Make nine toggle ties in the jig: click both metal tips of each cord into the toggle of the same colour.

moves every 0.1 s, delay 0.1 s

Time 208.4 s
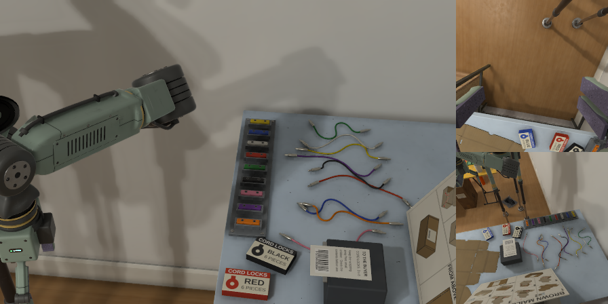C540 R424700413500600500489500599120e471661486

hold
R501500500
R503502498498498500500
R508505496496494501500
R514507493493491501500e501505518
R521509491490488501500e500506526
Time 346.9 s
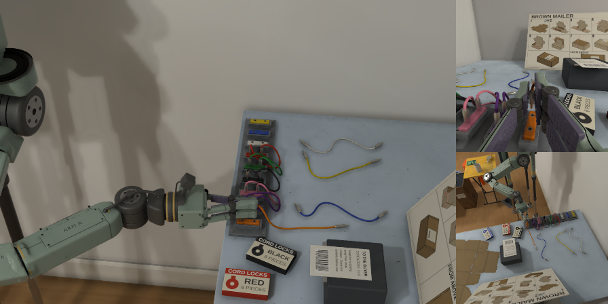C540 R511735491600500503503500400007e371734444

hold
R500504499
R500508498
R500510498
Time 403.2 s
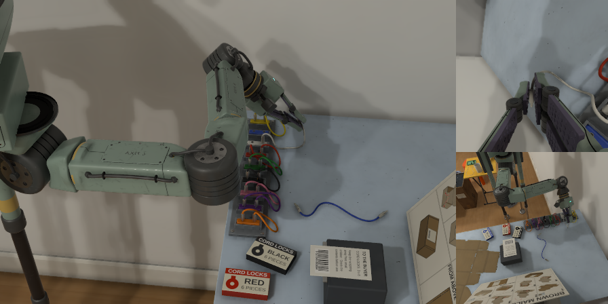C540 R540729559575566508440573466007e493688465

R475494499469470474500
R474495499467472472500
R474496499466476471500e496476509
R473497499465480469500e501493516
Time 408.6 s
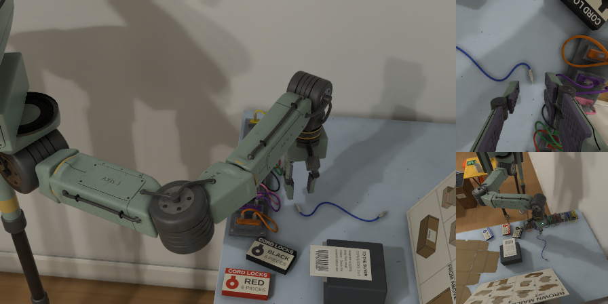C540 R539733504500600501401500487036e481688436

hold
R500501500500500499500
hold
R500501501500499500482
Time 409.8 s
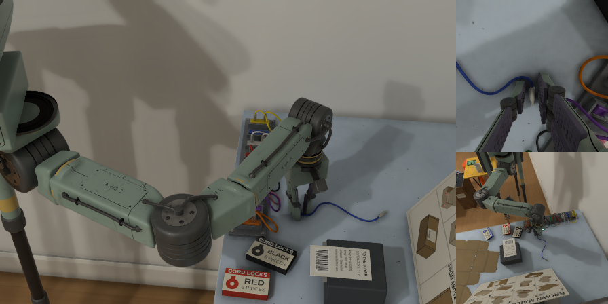C540 R540748503500600500405500468018e481694435

R501501497500500500500
hold
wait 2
R500502499500500500482
hold
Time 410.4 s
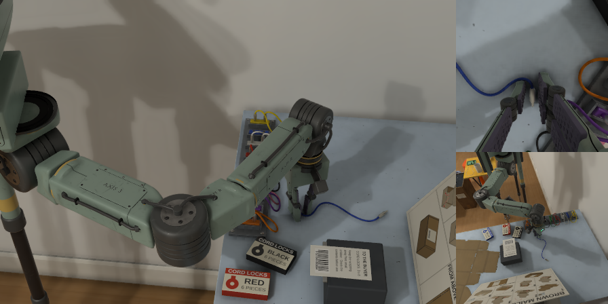C540 R540748502500600500405500468018e480694435

hold
R501502499
hold
hold
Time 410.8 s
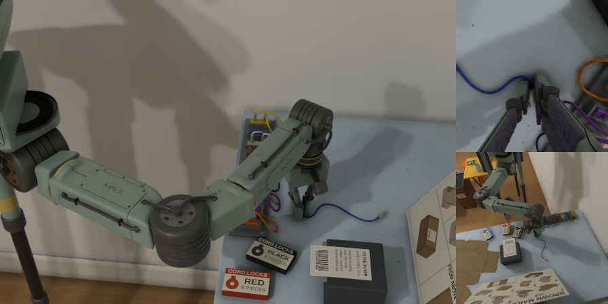C540 R540748502500600500405500468007e480694435

hold
hold
R500495501
R499488505499499498500
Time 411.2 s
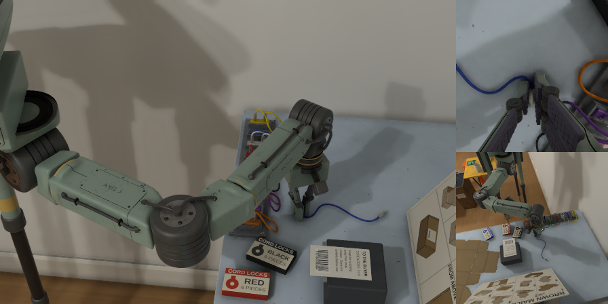C540 R540748502500600500405500468007e480694435

R497478516498493491500
R494472528497486483500
R492472540494478474500e500476504
R491476548491472469500e502474509
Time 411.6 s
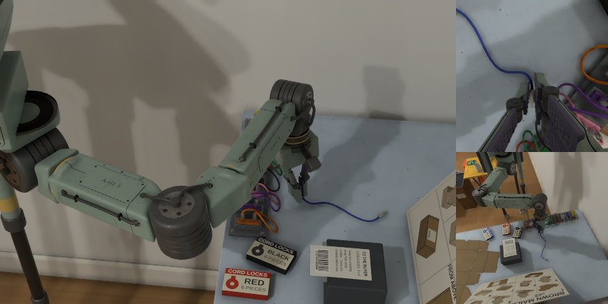C540 R538738511519598498413515454007e480690435

R490481550488470468500e505476515
R489485550486470467500e507476519
R489487548485472466500
R489489548484474466500
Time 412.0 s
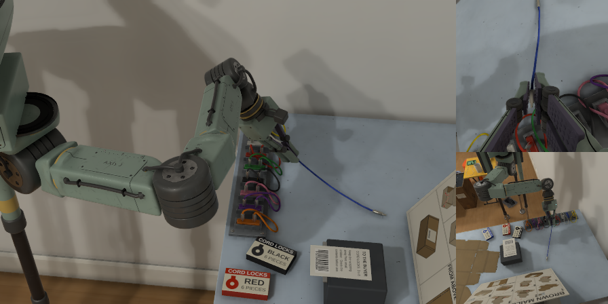C540 R534730532564577499455536418007e482678442

R487490550482476464500
R486491551480479462500
R483493552479483460500
R481497549481489462500
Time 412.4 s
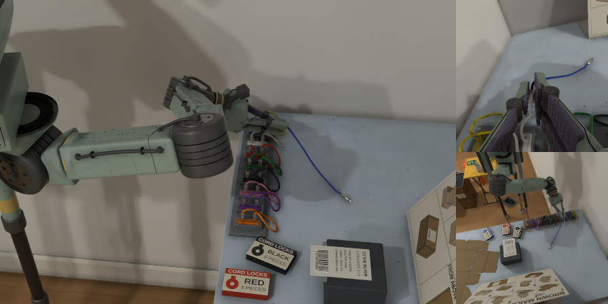C540 R528727554594534510503520402007e489670463

R479509540487494472500
R481521527494498484500
R488523514498499493500
R496517504499500498500
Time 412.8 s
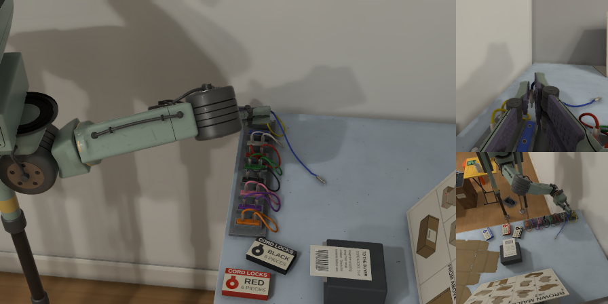C540 R520732569599500515515501401007e493676494

R500509500
hold
hold
hold
hold
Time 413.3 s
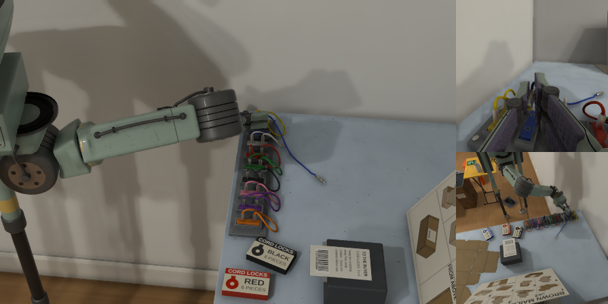C540 R519735569599500515515500401007e493680497

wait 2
R499502499
R498504498501499500500
R499505498
R500506499
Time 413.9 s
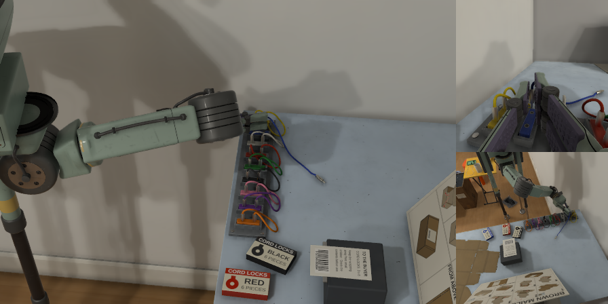C540 R519736569599500516516501401007e494681497

R500507500
R500508500
R499509499
R498510499
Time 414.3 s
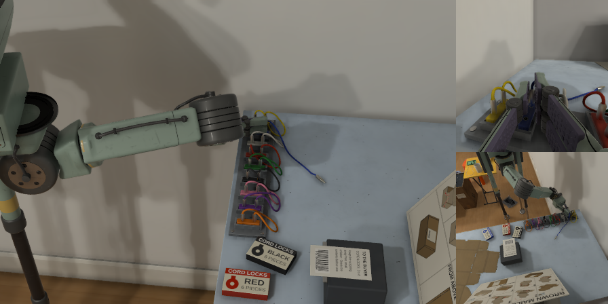C540 R519739568599499516516501401007e494683497

R499512499
R499512499e500505504
Re500501503
hold
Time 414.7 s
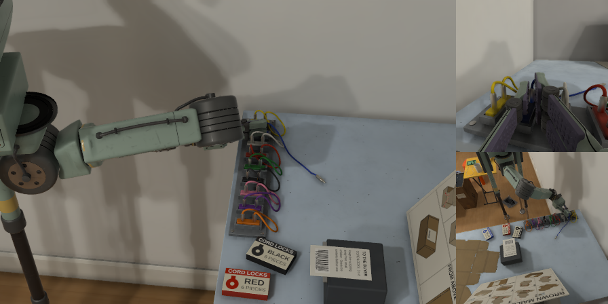C540 R519741568599497516516501401007e494685499

hold
hold
hold
hold
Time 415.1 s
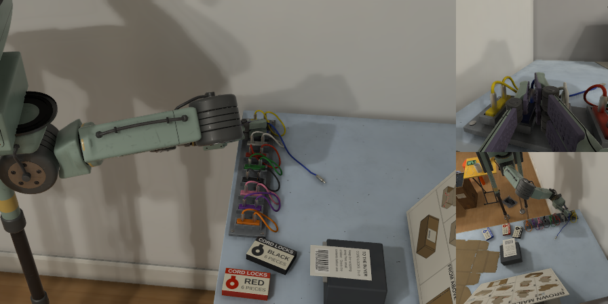C540 R519741568599497516516501401007e494685499

hold
hold
hold
hold
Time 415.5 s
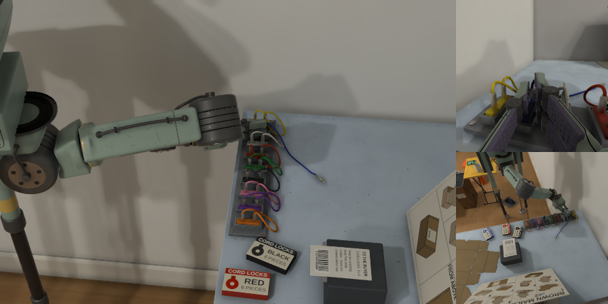C540 R519741568599497516516501401007e494685499

hold
hold
hold
R500504499
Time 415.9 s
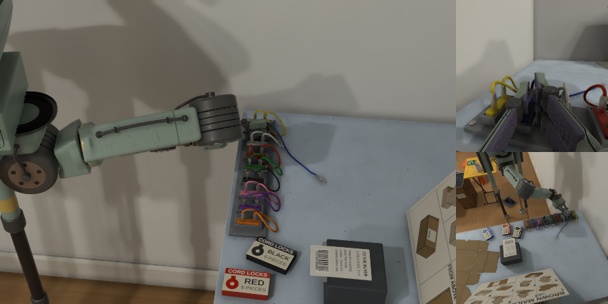C540 R519741568599497516516501401007e494685499

R500501499499500503513
R499500498
hold
hold
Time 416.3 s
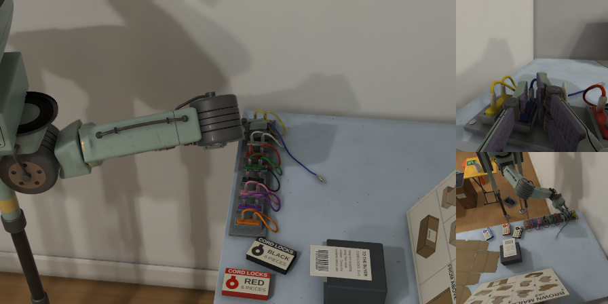C540 R518741568599500516516501401017e494684498

hold
hold
hold
hold
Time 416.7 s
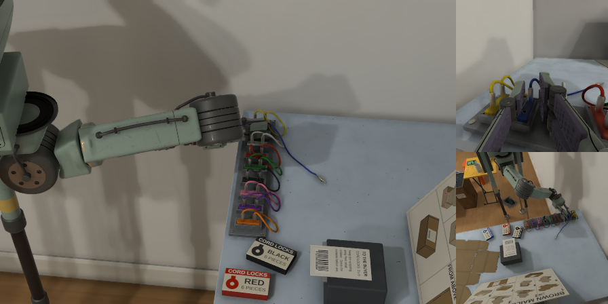C540 R518741568599500516516501401020e494684498

hold
R494496499499500503500
R489491498499501507500
R492480497503502519500
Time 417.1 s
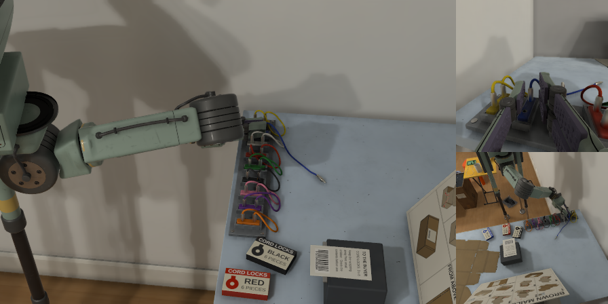C540 R517740568599503516516501401020e494683497

R500472496510503530500
R507474495524509531500
R511483496535516528500e501522460
R514491496539522524500e502535473
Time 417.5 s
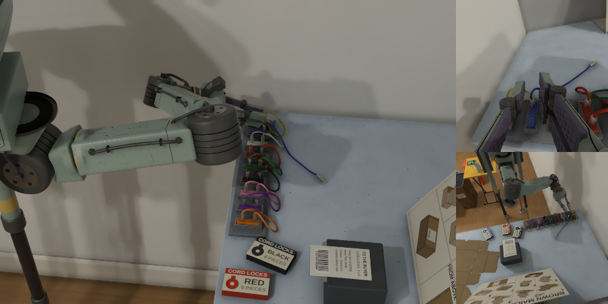C540 R517730566591539512500529404020e494679480

R515493494540527522516e502540482
R515494492540531521500e501542490
R514497492537532519500
R514499491535534518500
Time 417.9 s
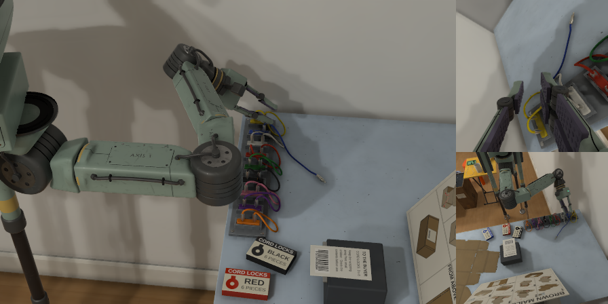C540 R523727563578562507451568445028e495695472

R514499490534537517500
R513499490531538516500e500476493
R513499489530541515500e499438483
R513496486528543514500e498460488
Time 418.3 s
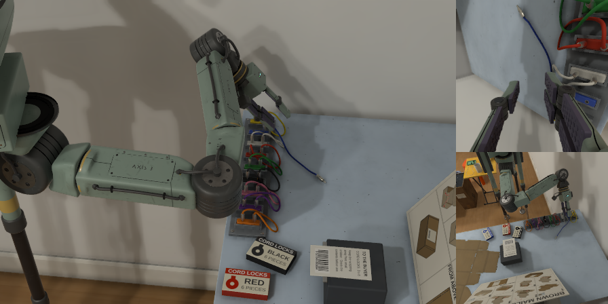C540 R529726559562578502422561516036e494702471

R512499487526543515500e498489493
R513501486524544514500e499496496
R514501485522546513500e499496496
R514500485520548513500e499495497
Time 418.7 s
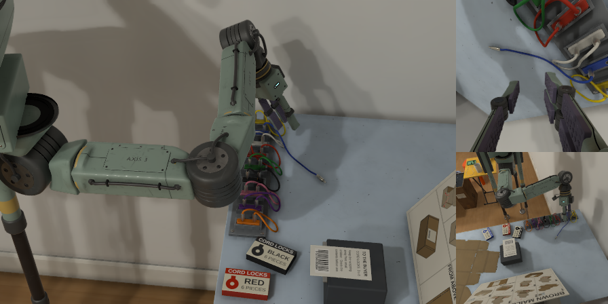C540 R535726553544590499445528579036e494691467

R514502485518549513500e499493498
R514502484516549512500e500497500
R514503483514549512500e500498499
R515507482511550513500e499496499
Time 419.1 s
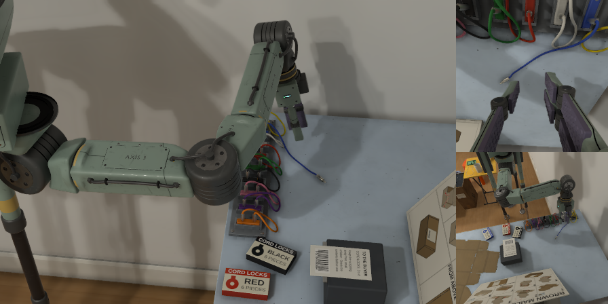C540 R541727547525597498512499599036e493689466

R517508481509550512500e500499501
R518511481506547511500e501507504
R518513481504541511500e502510506
R515513484502528508500e500508502
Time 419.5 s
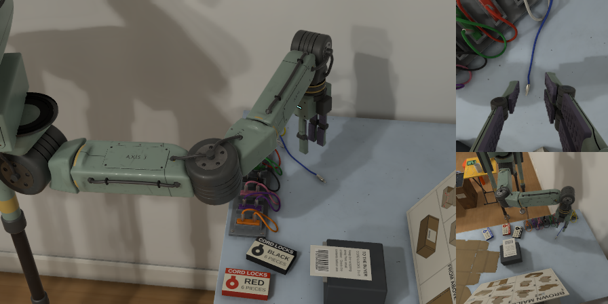C540 R548731539505600499575497567036e493690467

R511511489501514503500
R505506495
R502502498
hold
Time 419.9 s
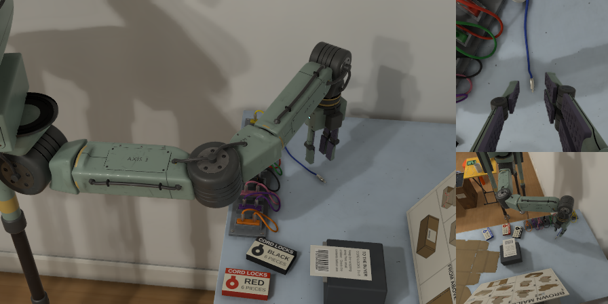C540 R552734535500600500586500551036e494692468

hold
R500514499500498500482
R500527498499496500500
R500531498
R500526500500499500500
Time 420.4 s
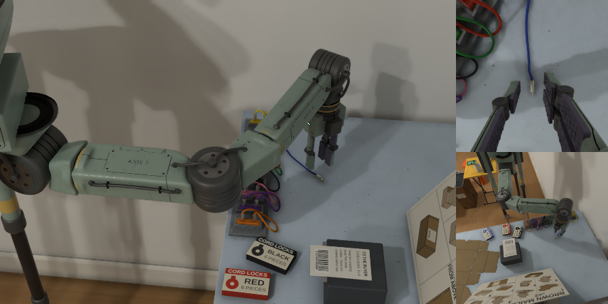C540 R552740534500600500585500553030e494696467

R500517500
R500509500
R500503500
hold
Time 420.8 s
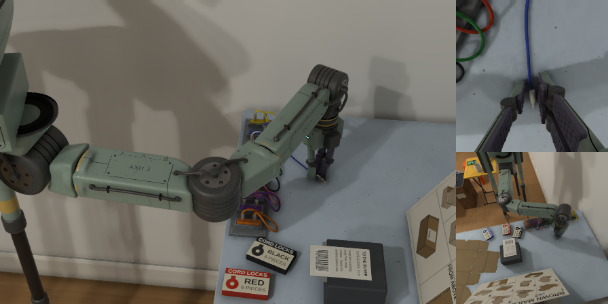C540 R552748534500600500584500554018e494700466

hold
R500502500500500500491
R500502500500500500491
R500503500500500500491
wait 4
R501502500500500500486
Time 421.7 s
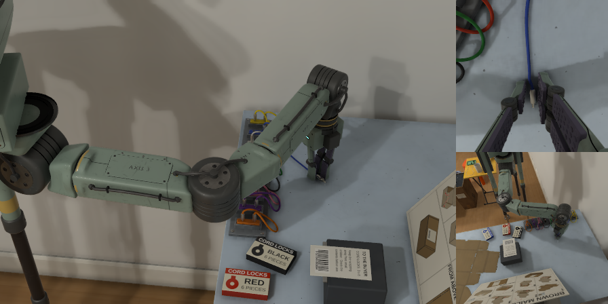C540 R552748534500600500584500554014e494700466

hold
hold
hold
hold
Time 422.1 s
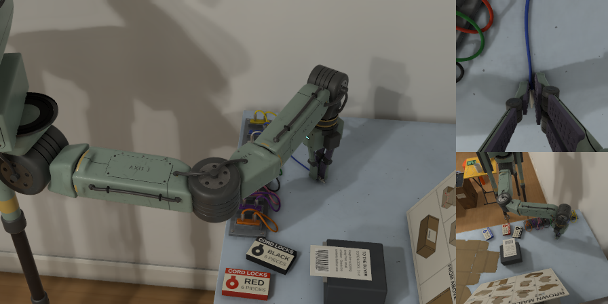C540 R552748534500600500584500554007e494700466

hold
hold
R499495501500499500500e501493501
R498488502499495498500
R496482505498483494500
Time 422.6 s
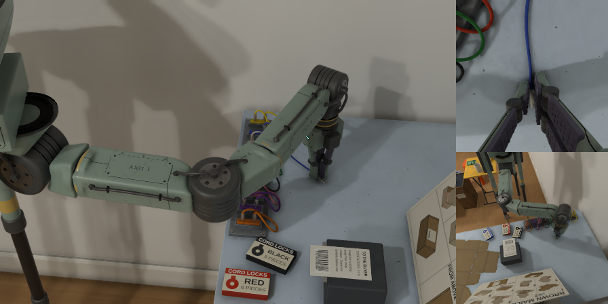C540 R552748534500600500584500554007e494699466

R492480509497471490500
R490481511495461486500e497486488
R488483512492456485500e497484489
R487486513489454486500e497485491
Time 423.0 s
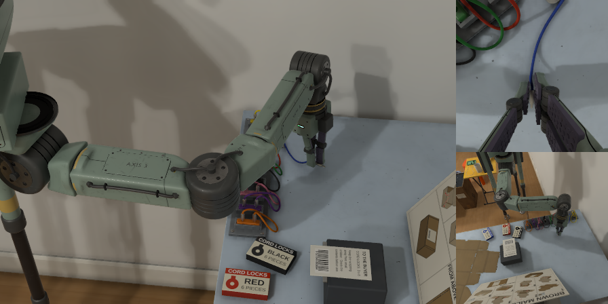C540 R549739537515599498556493583007e493694463

R488488514487454486500e497484493
R488491513485455485500e496483492
R488491513483455485500e496483493
R488492512480456485500e496482495
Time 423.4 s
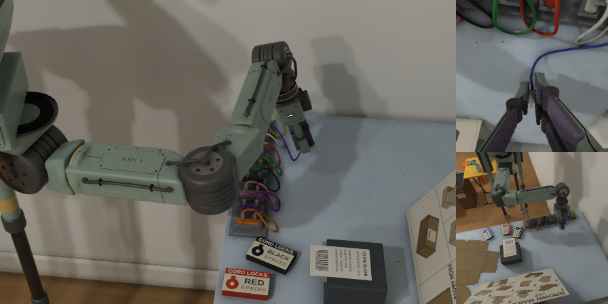C540 R544734543538592498490506599007e491687459

R488493513478458485500e496480497
R488494513477459484500e495477499
R488493513475460483500e495475501
R488494512473462483500e495475504
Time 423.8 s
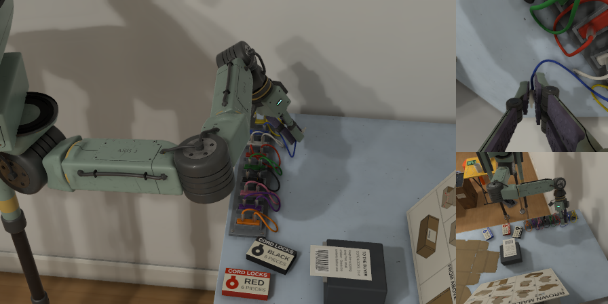C540 R538731549560580502440543567007e489678458

R488494512471463482500e495477506
R488495512470466481500e499490507
R487495513468466480500e502500507
R487496513467469479500e503502509
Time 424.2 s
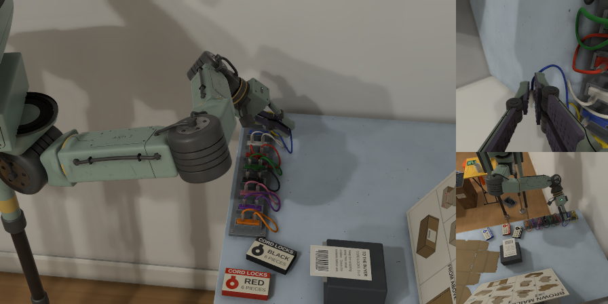C540 R533728554577563509436577504007e488670460

R487496513466472478500e503500512
R486496513465474476500e504502515
R485496513463476475500e505503516
R485497512463480474500e505502521
